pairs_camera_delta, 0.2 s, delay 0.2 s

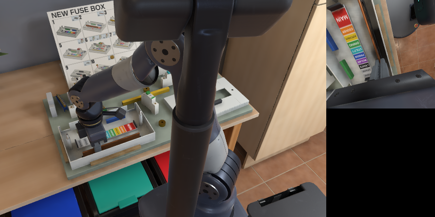R -206 120 946, -2 72 70, 45 63 -63, 3. Camera 806, 3 -72 -70

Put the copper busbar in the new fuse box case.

position x=+0 y=+8 z=+7 rotation rx=+0.1 ry=+0.1 rz=-0.1 grip=-3
